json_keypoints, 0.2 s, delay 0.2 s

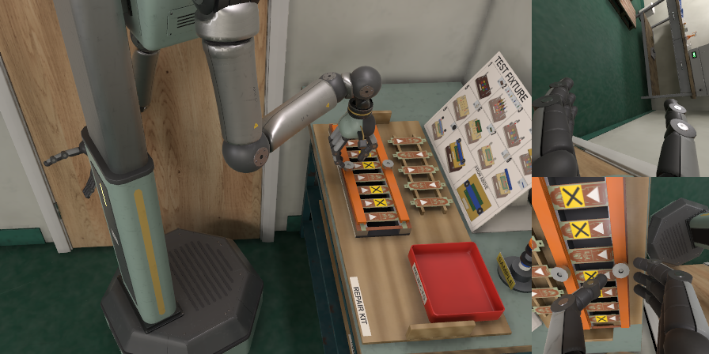R 410 -280 877, -1 -1 -100, -89 45 0, 38, tips 0 -29 145, 23 27 146, 0 27 146, -23 27 146. L -218 254 655, -87 -17 -47, -50 39 77, 126, tips 0 76 145, 23 -74 147, 0 -74 147, -23 -74 147. Base. Camera -353 -1021 1845, 39 58 -71, 85 -53 3
{"right": {"points": [410.8, -278.7, 997.0, 435.7, -292.7, 876.8, 383.7, -266.7, 877.1], "thumb": [0.0, -28.8, 144.8], "index": [23.0, 27.0, 146.3], "middle": [0.0, 27.0, 146.3], "ring": [-23.0, 27.0, 146.3]}, "left": {"points": [-113.7, 274.2, 711.4, -253.9, 282.5, 711.8, -181.5, 225.2, 598.6], "thumb": [0.0, 75.7, 144.9], "index": [23.0, -74.1, 146.5], "middle": [0.0, -74.1, 146.5], "ring": [-23.0, -74.1, 146.5]}, "base": [0.0, 0.0, 0.000]}

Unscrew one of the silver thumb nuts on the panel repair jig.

{"right": {"points": [409.8, -278.0, 993.9, 434.1, -293.3, 873.8, 383.2, -264.5, 874.0], "thumb": [0.0, -29.6, 144.6], "index": [23.0, 27.3, 146.3], "middle": [0.0, 27.3, 146.3], "ring": [-23.0, 27.3, 146.3]}, "left": {"points": [-113.6, 274.0, 711.4, -253.8, 282.3, 711.7, -181.4, 225.0, 598.6]}, "base": [-0.1, 0.0, 0.000]}
